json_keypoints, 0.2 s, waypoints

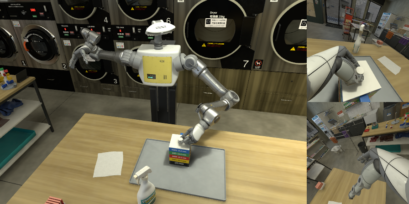R 298 -521 1274, 79 22 -58, 11 -97 -23, 104, tips 9 -10 133, 25 112 135, 7 113 135, -11 113 131. L 605 230 950, -6 -75 -66, -100 7 1, 14, tips 15 -27 134, 17 -67 135, 7 -49 68, -11 -47 60. Base. Camera 1604 310 1876, -82 -19 -55, -20 98 -4
{"right": {"points": [203.5, -548.3, 1342.9, 291.0, -461.4, 1287.8, 304.6, -581.1, 1259.7], "thumb": [8.8, -10.0, 133.1], "index": [24.9, 112.2, 134.9], "middle": [6.5, 112.7, 135.3], "ring": [-11.4, 113.1, 131.3]}, "left": {"points": [612.1, 320.2, 1028.9, 588.3, 231.4, 949.9, 622.6, 229.1, 949.6], "thumb": [14.8, -27.5, 134.0], "index": [16.9, -67.5, 135.2], "middle": [7.0, -48.6, 67.9], "ring": [-10.6, -46.6, 60.4]}, "base": [0.0, 0.0, 0.000]}

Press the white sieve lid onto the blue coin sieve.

{"right": {"points": [203.7, -548.9, 1342.5, 291.2, -462.1, 1287.4, 304.9, -581.8, 1259.3]}, "left": {"points": [617.7, 321.9, 1027.2, 593.2, 234.5, 948.1, 613.0, 231.4, 947.9], "thumb": [17.8, -52.8, 126.0], "index": [19.8, -46.2, 127.2], "middle": [6.9, -48.7, 67.9], "ring": [-10.6, -46.7, 60.4]}, "base": [-0.3, -0.3, 0.000]}
